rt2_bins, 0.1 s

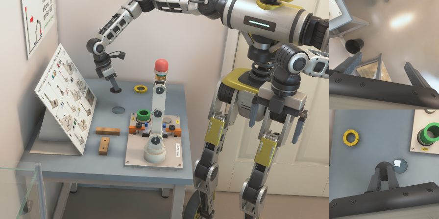R 234 -539 95, -32 25 -91, 61 79 0, 17. L 528 235 353, 0 0 -100, 0 100 0, 110. Base. Camera 1469 452 936, -74 -44 -51, -55 83 8

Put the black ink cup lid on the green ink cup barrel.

0 136 144 129 128 128 128 239 128 128 128 128 128 128 0 128 128 128
